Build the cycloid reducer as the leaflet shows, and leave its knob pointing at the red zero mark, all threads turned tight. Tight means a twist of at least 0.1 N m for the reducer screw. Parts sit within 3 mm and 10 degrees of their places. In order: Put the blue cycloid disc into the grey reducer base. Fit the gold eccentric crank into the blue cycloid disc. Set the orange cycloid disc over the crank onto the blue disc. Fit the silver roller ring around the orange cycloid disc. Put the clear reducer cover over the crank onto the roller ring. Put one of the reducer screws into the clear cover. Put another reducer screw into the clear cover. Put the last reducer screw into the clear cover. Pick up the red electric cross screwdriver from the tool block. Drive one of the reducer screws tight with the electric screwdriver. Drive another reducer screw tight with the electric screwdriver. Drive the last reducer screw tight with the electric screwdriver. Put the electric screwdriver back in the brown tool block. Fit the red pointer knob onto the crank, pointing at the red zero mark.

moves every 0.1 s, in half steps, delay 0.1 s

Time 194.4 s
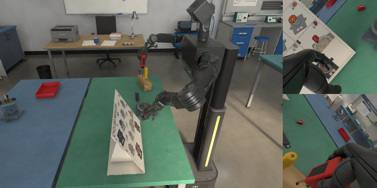C530 R501646656495600507408498461036t513509605i518558606m504558605r490558601l477554592e597607673 L510686493500600500599500490042t512488604i520433605m505433605r492466555l482467550e553604427

R502502499
hold
hold
hold
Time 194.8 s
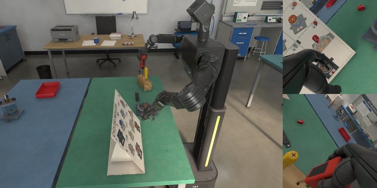C530 R501648656495600507408498461036t513509605i518558606m504558605r490558601l477554592e597608673 L510686493500600500599500490042t512488604i520433605m505433605r492466555l482467550e553604427

R503520497
R503544497
R503564497
R503566497e497502500
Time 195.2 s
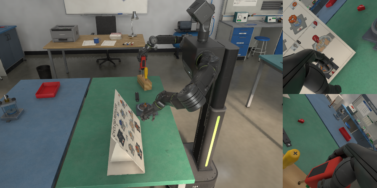C530 R501653656495600507408498461036t513509605i518558606m504558605r490558601l477554592e597608673 L510686493500600500599500490042t512488604i520433605m505433605r492466555l482467550e553604427

R504556499e497504500
R504542499e497504500
hold
R503510497
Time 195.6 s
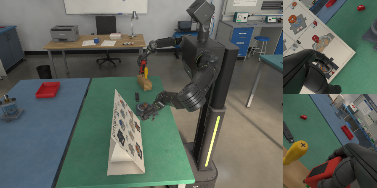C530 R501662656495600507408498461036t513509605i518558606m504558605r490558601l477554592e597608673 L510686493500600500599500490042t512488604i520433605m505433605r492466555l482467550e553604427

hold
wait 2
Rt500527495i499487497m500493498r501494498
Rt500509499i500496499m500497499r500498499
Rt500499500i500501500m500501500r500501500l500501500
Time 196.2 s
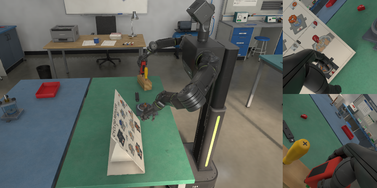C530 R501662656495600507408498461036t513509605i518558606m504559605r490558601l477554592e597608673 L510686493500600500599500490042t512488604i520433605m505433605r492466555l482467550e553604427

Rt500499500l500502500
Rt500499500i500502500m500502500r500502500l500503500
Rt500499500i500502500m500503500r500503500l500503500
Rt500497500i500507500m500506500r500506501l500507500
Rt500495499i500512499m500511500r500512501l499517500
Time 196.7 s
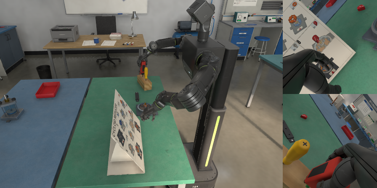C530 R501662656495600507408498461042t513506605i518561606m504562605r490561601l477557592e597608673 L510686493500600500599500490042t512488604i520433605m505433605r492466555l482467550e553604427

Rt500493499i500515499m500514500r500514501l499519499
Rt500497500l501514499
Rr500506500l501506499
hold
